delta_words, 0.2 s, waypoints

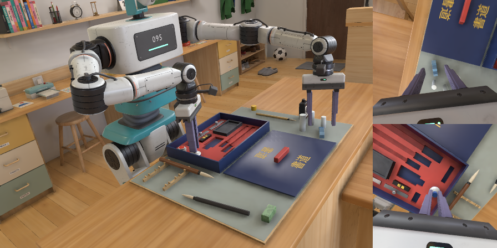R -42 501 931, 0 100 0, -31 0 -95, 17. L 408 498 994, -4 99 -14, -95 0 31, 64. Base. Camera 554, -6 41 91, 99 14 0

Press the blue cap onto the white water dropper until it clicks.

R down 6 close 17 L right 0 B500500500
